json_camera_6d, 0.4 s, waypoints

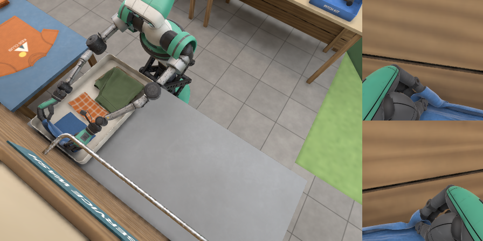R -772 5 1186, -4 98 19, -84 7 -53, 0, tips 15 45 122, 20 54 126, 5 51 124, -12 48 122, -28 50 109. L -625 127 1139, -85 32 42, 11 -66 74, 0, tips 16 -52 119, 23 -57 126, 3 -52 124, -13 -49 122, -28 -51 110. Base. Camera 1234, 6 -41 -91
{"right": {"position": [-0.772, 0.005, 1.186], "rotation": [0.537, 0.176, -0.825, -0.843, 0.071, -0.534], "gripper": 0.000, "thumb": [0.015, 0.045, 0.122], "index": [0.020, 0.054, 0.126], "middle": [0.005, 0.051, 0.124], "ring": [-0.012, 0.048, 0.122], "little": [-0.028, 0.050, 0.109]}, "left": {"position": [-0.625, 0.127, 1.139], "rotation": [-0.514, -0.680, -0.523, 0.114, -0.659, 0.744], "gripper": 0.000, "thumb": [0.016, -0.052, 0.119], "index": [0.023, -0.057, 0.126], "middle": [0.003, -0.052, 0.124], "ring": [-0.013, -0.049, 0.122], "little": [-0.028, -0.051, 0.110]}, "base": [0.000, 0.000, 0.000]}

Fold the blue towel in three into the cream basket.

{"right": {"position": [-0.763, -0.004, 1.208], "rotation": [0.555, 0.187, -0.810, -0.832, 0.123, -0.542], "gripper": 0.000, "thumb": [0.021, 0.077, 0.103], "index": [0.020, 0.032, 0.115], "middle": [0.005, 0.044, 0.120], "ring": [-0.012, 0.048, 0.122], "little": [-0.028, 0.050, 0.109]}, "left": {"position": [-0.611, 0.122, 1.157], "rotation": [-0.523, -0.693, -0.496, 0.165, -0.653, 0.739], "gripper": 0.000, "thumb": [0.020, -0.076, 0.104], "index": [0.019, -0.034, 0.115], "middle": [0.004, -0.044, 0.120], "ring": [-0.013, -0.049, 0.122], "little": [-0.028, -0.051, 0.110]}, "base": [0.000, 0.000, 0.000]}
